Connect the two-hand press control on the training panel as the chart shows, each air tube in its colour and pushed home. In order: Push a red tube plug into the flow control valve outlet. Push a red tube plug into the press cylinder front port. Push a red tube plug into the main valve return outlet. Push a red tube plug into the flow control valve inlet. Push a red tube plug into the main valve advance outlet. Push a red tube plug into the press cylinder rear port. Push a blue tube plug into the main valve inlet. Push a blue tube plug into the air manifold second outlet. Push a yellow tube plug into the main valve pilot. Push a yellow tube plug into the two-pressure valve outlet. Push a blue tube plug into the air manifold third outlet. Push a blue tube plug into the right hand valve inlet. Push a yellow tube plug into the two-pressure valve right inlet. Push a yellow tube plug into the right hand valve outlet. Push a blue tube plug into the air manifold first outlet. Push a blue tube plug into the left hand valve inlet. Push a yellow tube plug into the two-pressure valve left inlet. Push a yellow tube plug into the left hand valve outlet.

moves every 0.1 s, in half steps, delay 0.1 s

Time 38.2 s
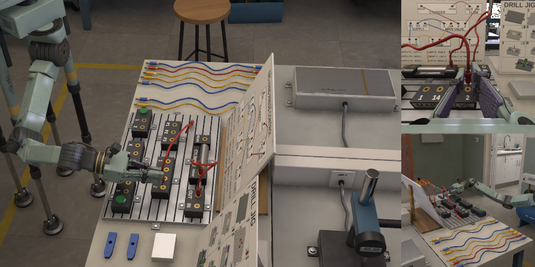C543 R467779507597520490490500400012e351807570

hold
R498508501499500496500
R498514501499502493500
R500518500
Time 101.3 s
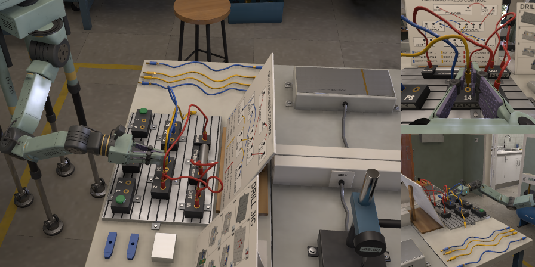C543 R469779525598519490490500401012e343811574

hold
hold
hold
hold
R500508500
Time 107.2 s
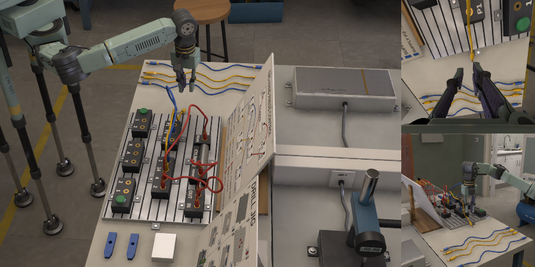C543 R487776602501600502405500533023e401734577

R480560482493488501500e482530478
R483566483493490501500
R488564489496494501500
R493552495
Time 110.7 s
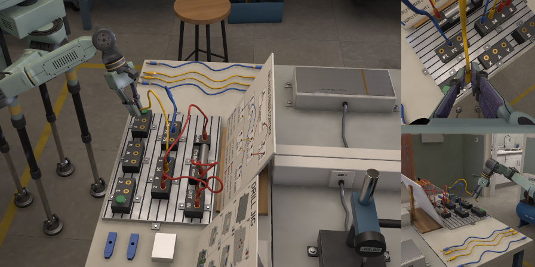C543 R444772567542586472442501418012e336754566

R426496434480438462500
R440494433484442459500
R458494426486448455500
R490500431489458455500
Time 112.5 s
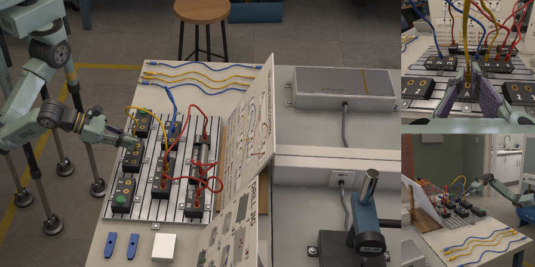C543 R445779542591542496496500400012e327809579

R498522501
R500524500
R502528499
R503532500
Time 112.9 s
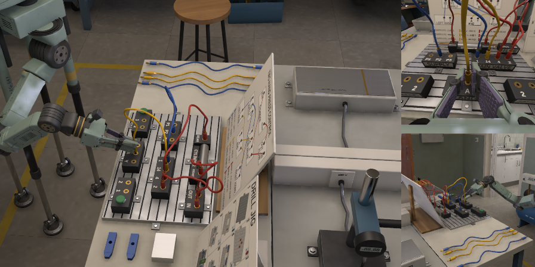C543 R445784542591541496495499400012e327813582

R503526500
R504522499501500504500
R503508500
R500502500
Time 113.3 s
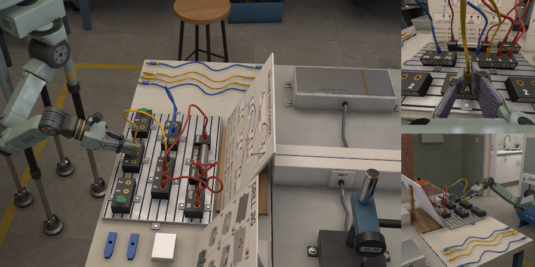C543 R445785542591540495495499400012e327815583

hold
R500502500
hold
hold
R500502500500500500510
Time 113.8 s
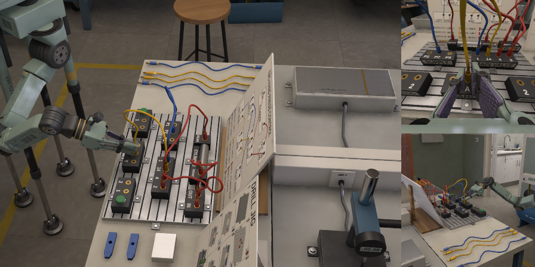C543 R445785542591541495495499400012e327814582

R500502500500500500508
hold
hold
R496496501
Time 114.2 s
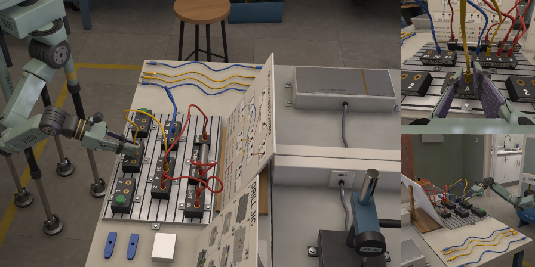C543 R445785542591541495495499400020e327814583

R488492502
R473482502
R453468502500500503500
R437456515500500510500
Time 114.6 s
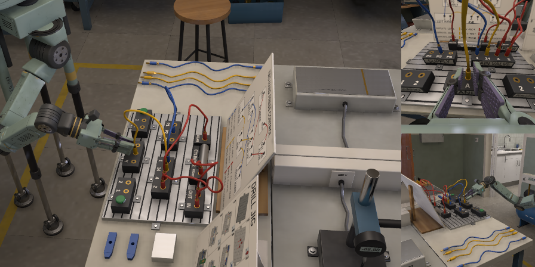C543 R439781543591542495495499400020e323812583

R431452533501500523500
R447460559502500537500
R476474587502502553500
R500490611502504563500
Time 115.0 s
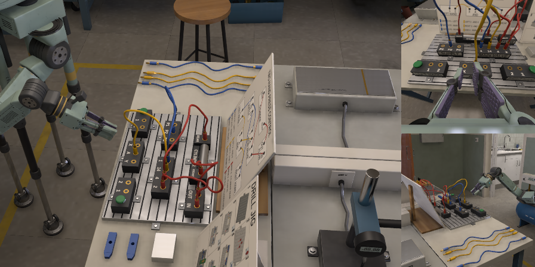C543 R428773555577564494494498400020e315792579

R517500623503506564500
R525504629505506563500
R528504629505506563500
R527504628505506563500
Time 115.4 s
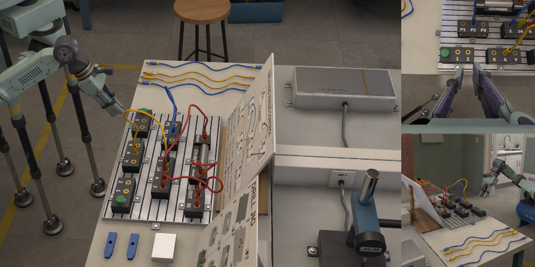C543 R432773582539592493490497401020e329756569

R526504626507506562500
R527502628507506559500
R528502627507506553500e664410518
R530502628507506543500e652434528
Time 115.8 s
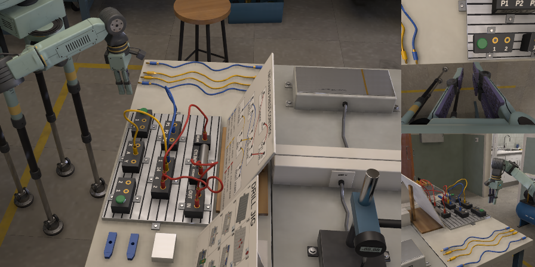C543 R438774609496600496486495401020e362730570

R530506628506506529500e642476526
R529512624503506516500e626498524
R527522615502504506500e616520522
R523524592500504500500e588520519
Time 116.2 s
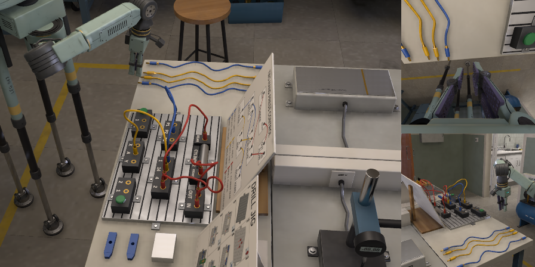C543 R444777636481598498483494402020e390727575

R516522567
R509516539
R504508515
hold
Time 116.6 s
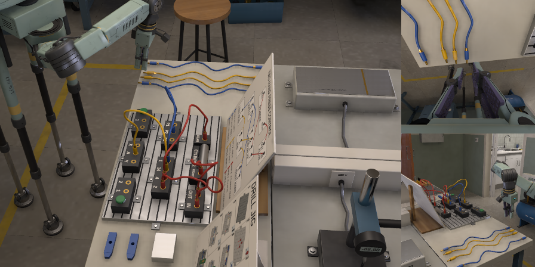C543 R446780645481598497482494402020e399728579

hold
hold
hold
R507510499500498500504
R514524499
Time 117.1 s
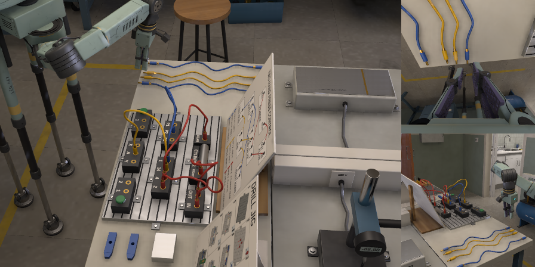C543 R447780645482598498482495402020e399729578

R520540496500496500500
R522552495500496500500
R517558496
R512558498502498499500
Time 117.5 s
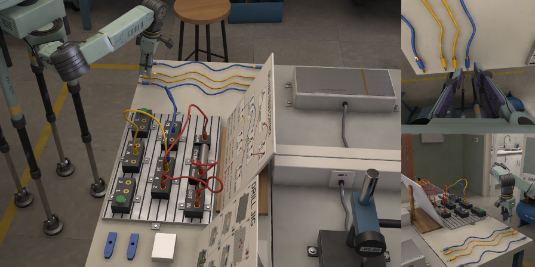C543 R451790644481598498484494401024e403733578

R506546498
R502532499
R500518500500500500500
R500510500
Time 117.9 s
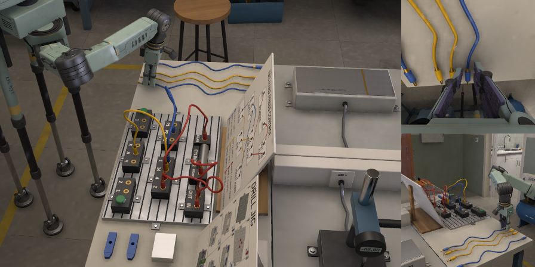C543 R452799644481598498485495401024e404737577

hold
hold
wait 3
R499502498500500500476
hold
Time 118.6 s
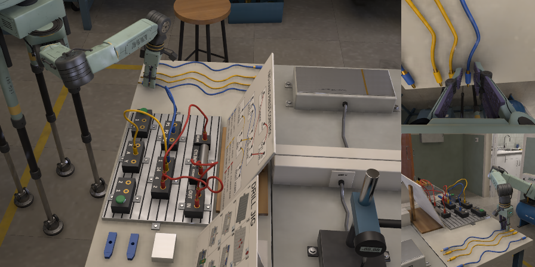C543 R452799644482598498485495401024e404737577

hold
hold
hold
hold
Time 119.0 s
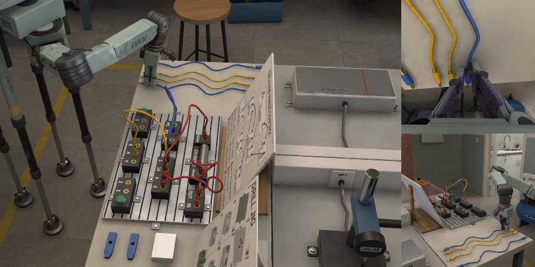C543 R452799644482598498485495401012e404737577

hold
hold
R501494502
R501484502
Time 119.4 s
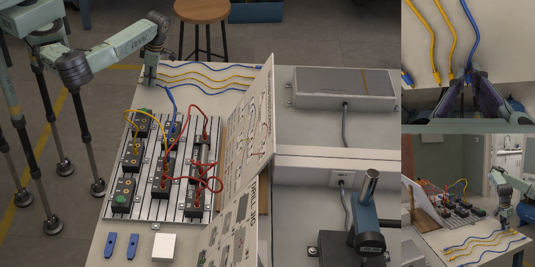C543 R452799644482598498485495401012e404737577

R499462496
R496438485
R491420466502498499500
R484414443500498497500e445482483
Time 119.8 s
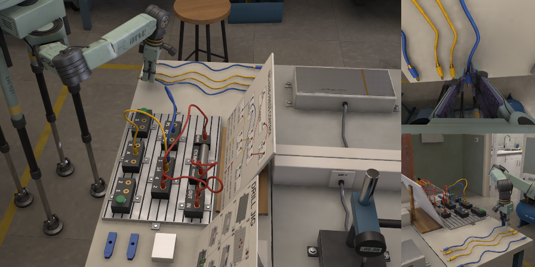C543 R451789642482598498485495401012e399732577

R480422421499498486500e419494471
R476438401496496470500
R477462387495496455500
R483478375493496441500
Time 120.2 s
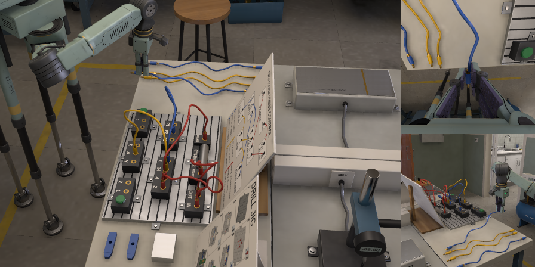C543 R447774624498600497487497401012e375735568

R495488370491496429500
R506490368492496427500
R515488369492498427500
R518488367493498425500
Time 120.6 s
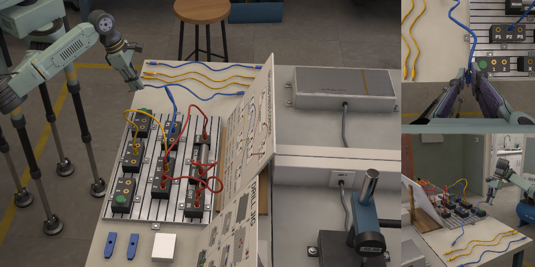C543 R447771596547588493489498401012e342762564

R523490370492498424500
R530494375492498424500
R545502391493500428500
R567514417495500437500
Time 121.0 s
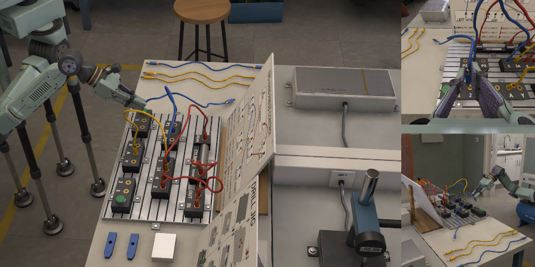C543 R452769568586549491490499400012e330801574

R581530441496500451500
R586542469499500470500
R570542487500502484500
R543532499
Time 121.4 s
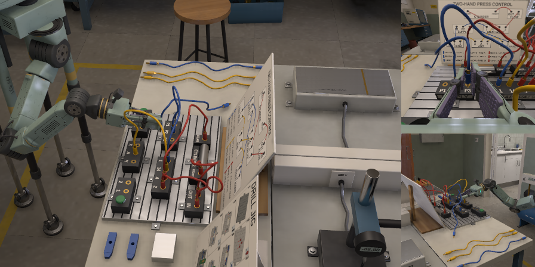C543 R468775557597521491490500400012e341820581

R521520504
hold
hold
hold
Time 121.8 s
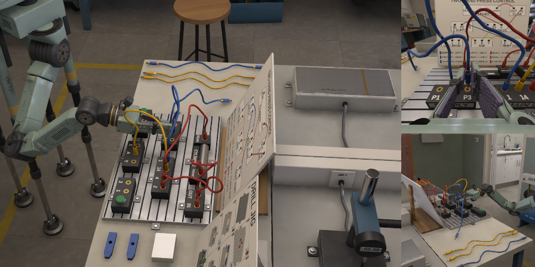C543 R472778557598519490490500401012e342821581

hold
hold
R501500502
hold
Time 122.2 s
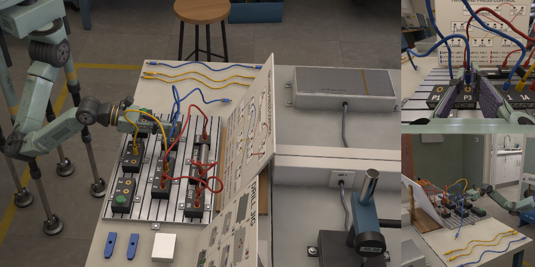C543 R472778557598520490490500401012e342821581

R501506502
R501514502500498497500
R501520502499498496500
R500524500
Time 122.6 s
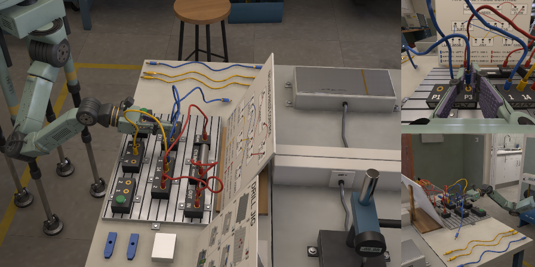C543 R472780557598518491491500400012e342824583

R500528500
R504534502
R506532501
hold
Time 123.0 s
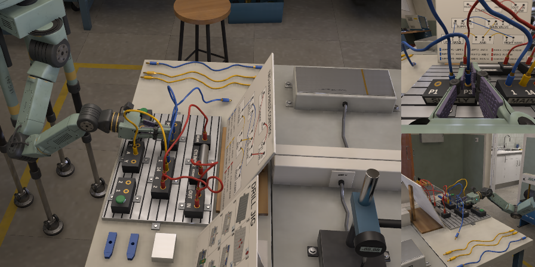C543 R472784557598516490490499400012e342828587

R504514502
R503506500
R503504500
hold
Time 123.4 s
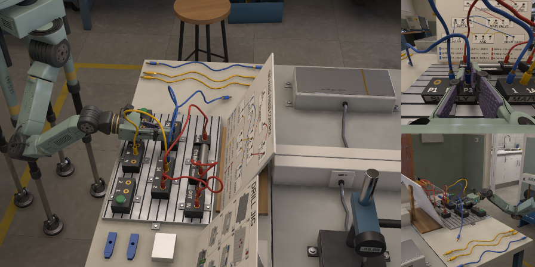C543 R472785557598516490490499400012e342827586

R501504502
hold
hold
hold
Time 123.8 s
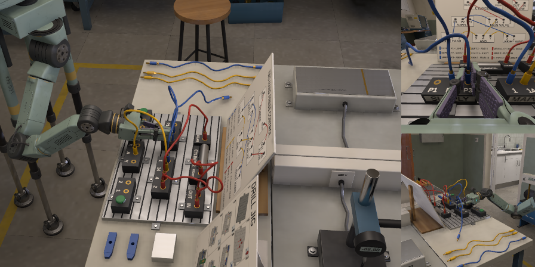C543 R472785557598517491490499400012e342827586

hold
hold
R500500500500500500500
hold
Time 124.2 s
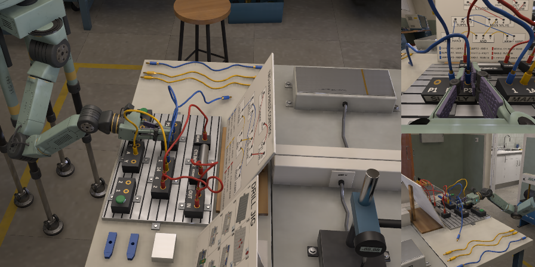C543 R472785557598517490490499400012e342827586

hold
hold
R500500500500500500510
R500500500500500500508
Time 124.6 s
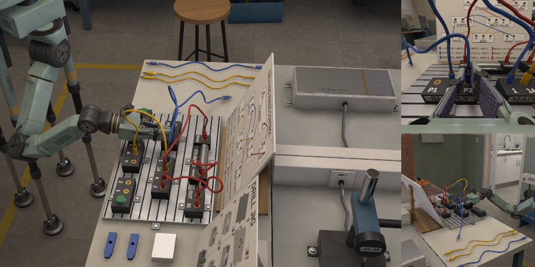C543 R472785557598517490490499400012e342828586

hold
hold
R497500500
R491496502501500502500
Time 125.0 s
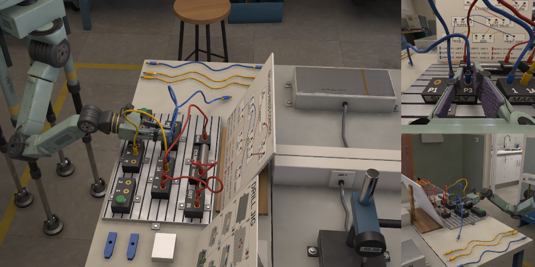C543 R472785557598517490490499400020e342828587

R480486504
R458472506500500503500
R443460513501500507500
R439452524504504520500
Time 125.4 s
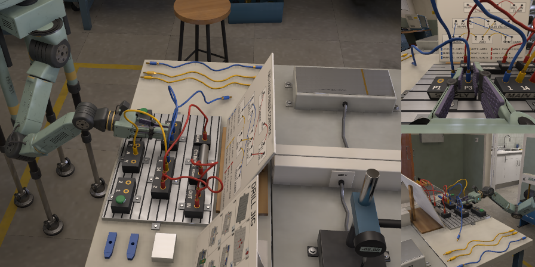C543 R465781558598519490490500401020e337825586

R449454539507510533500
R474466557508524545500
R502480566513540551500
R523490566516552549500
